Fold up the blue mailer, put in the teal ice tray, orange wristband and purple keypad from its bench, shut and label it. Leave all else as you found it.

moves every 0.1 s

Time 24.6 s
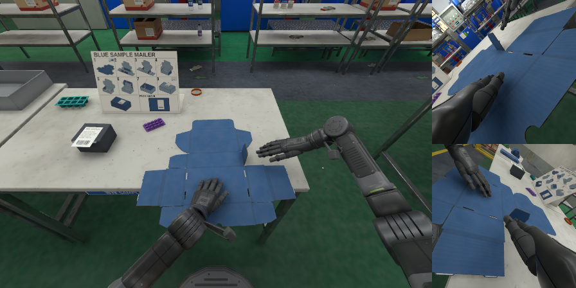C547 R566642353491599490405494531029t556604574i527644597m504654602r482645597l460623585e602605278 L496658316504599514472514405029t555396574i527358598m504346601r482356598l460376584e429634237 E500546

Li500504504
Li500504504r501500501
Lm502518517
Li500504504r501500500
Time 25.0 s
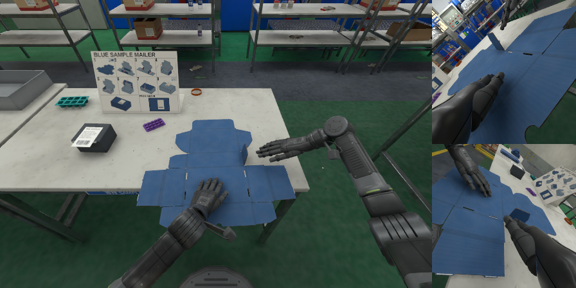C547 R566642353491599490405495531029t556604574i527644597m504654602r482645597l460623585e601606278 L496658316504599514471514405030t555396574i527358598m504345600r483355598l460376584e429634237 E500546

Lm502519517r500504504
R501501493501502500500 L499505498r500505505
R504504474502507501500 L501491504m502519517r500500499
R506507456503511502500 L501480506m502518516e506498528
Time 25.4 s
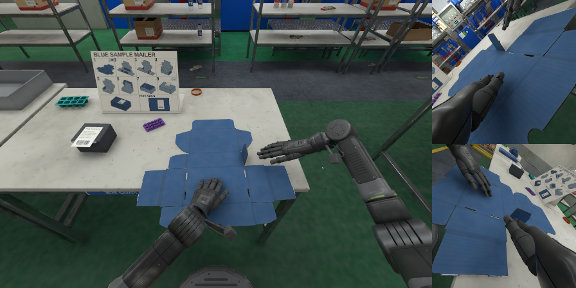C547 R567643348490599492407494535029t556604574i527644597m504654602r482645597l460623585e604608272 L497656317503599512471513405026t555396574i527361601m505350606r483359603l460376584e430634239 E500546

R507507448503512503500 L501477504494500501500i500498498r499496495e504497526
R506506447503512503500 L499486502499500500500i500496496m501511508r499496495
R505506447503512503500e514505431 L497507505506499497500i500496496m499494496
R505507448503512502500e508502431 L495523505510498497500m498487490
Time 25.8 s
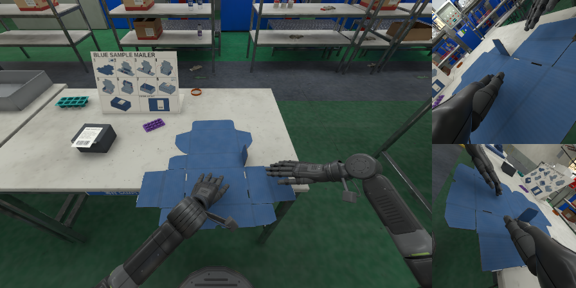C547 R569646327485599499415488551029t556604574i527644597m504654602r482645597l460623585e612612243 L496652319503599513472513405020t555396574i527358598m506364618r483358601l460376584e429633243 E500546

R505509448502512502500e503498429 L495525500507499498500m498486488
R506509448502512502500e497495429 L497520495m499491491
R506509449502511503500e489494429 L498519495m499496495
R505512450503511503500 L498518495m499497496
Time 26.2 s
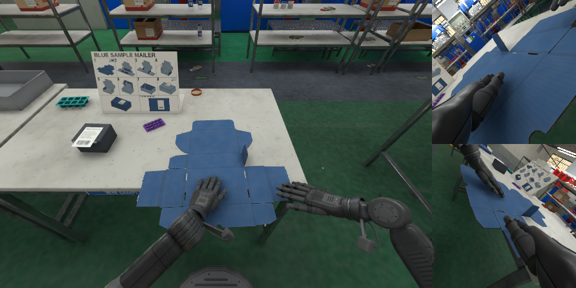C547 R572649306482598507426482564029t556604574i527644597m504654602r482645597l460623585e611611214 L496660319505598521473522406030t555396574i527357597m504345600r482356598l460376584e426633237 E500546

R503517456504511503500
R500523466505510502500 Lm500500501
R496530482506508502500 L498508499m500503504r501504504
R493534494507506502500 Li500503504m501503503r501504504
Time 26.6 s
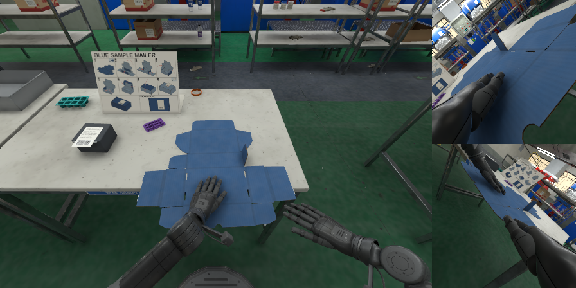C547 R573658292480596518437473573029t556604574i527644597m504654602r482645597l460623585e598610192 L496661319506597523473524407033t555396574i527354594m504342597r482353595l460376584e426633236 E500546

R492537499507505502500 Li500504505r501503502
R488531500506504501500 Lm500504505r501505504
R476517501504502501500 Li500505506m500503504r500503501
R465506502 Lm500503505
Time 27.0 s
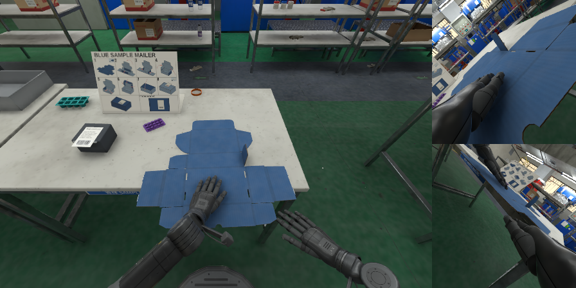C547 R567671292479594527442465574029t556604574i527644597m504654602r482645597l460623585e587614189 L496661319506597523473524407033t555396574i527354594m504343597r482353595l460376584e425633236 E500546

R461501503e478508497 Li500506506m500504506
R469495502499499499500 Li500506507m501506508r500501500
R488483502497498497500 Li500507508m501509510r500503502
R503472502494496496500 Lm500509511r500503503
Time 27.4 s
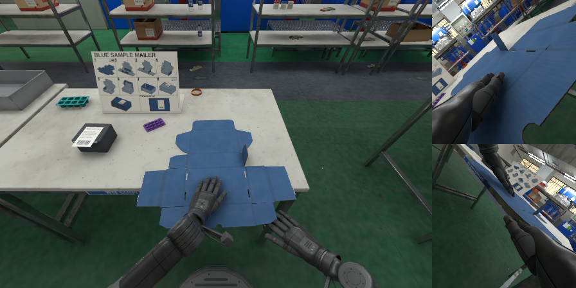C547 R556668292480595526440467573029t556604574i527644597m504654602r482645597l460623585e582617189 L496662319506597523473524407033t555396574i527354594m505342597r482354593l460376584e426633236 E500546

R508467503492494496500m500497503 Li500508509m500510511
R506466504490492496500i500498502m500500499 Lm500509510r500503504
R501466506488490497500i500497502e531503532 Li500508509r500503504
R497466508486489497500i500499501e532504542 Lm500511512r500503504
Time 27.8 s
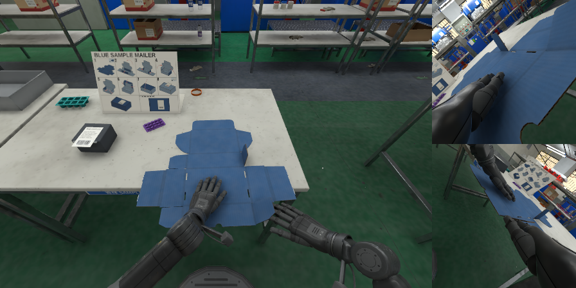C547 R558655293484598510431481569027t556604574i526640601m504653603r482645597l460623585e594616198 L496661319506597523473524407032t555396574i527355595m504344598r482355595l460376584e425633236 E500546

R492469510487488496500i501502497 Li499508509r500503504
R487473512490486496500i501504495 Lm501511512r501503505
R482483515495484498500 Lm501512512
R479493516499483499500i501504495 Li500507507r501503505
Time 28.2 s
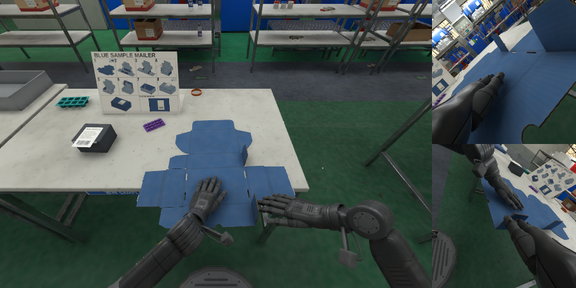C547 R554644297489599494417495556028t556604574i526641598m504653602r482645597l460623585e605618219 L496661319506597524473525407030t555396574i527356597m504345600r482355597l460376584e425633235 E500546

R475503514502485499500 Lm501512512
R474511510503489499500
R476518505503493499500 Lm500512512r500502503
R481522503503497499500i500500501m501500500
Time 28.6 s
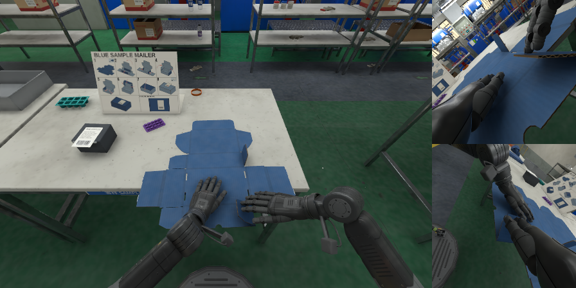C547 R545647300492600494409495542029t556604574i527644595m504653602r482645597l460623585e602621229 L496661319506597524473525407030t555396574i527357597m505346600r483355598l460376584e425633235 E500546

R487523501502499500500e487508494 Lm500513513r500503503
R492519501e490506494 Lr501506506
R496510501i500499501m500500501e495503497 Lr501505505
R501498500m500499502e501499500 Lr500502501
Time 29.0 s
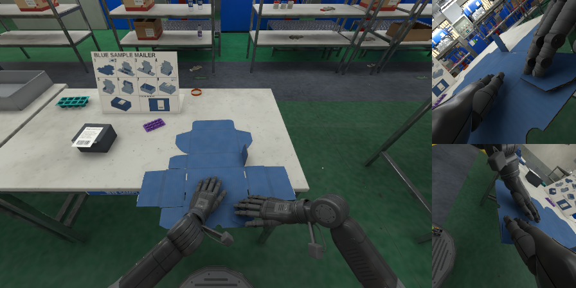C547 R540655301491600498409492540030t556604574i527644597m505656599r482645597l460623585e598623227 L496661319506597524473525407030t555396574i527357597m504346601r482356598l460376584e425633235 E500546

R510482499497501499500m500497504e509495503 Li499506506m501513513r500502502
R520470498496504499500m500498502 L498505499r500502502
R529471493496510500500m500499501 L500492503m500514514
R532473492498511500500m500499501 L501481507
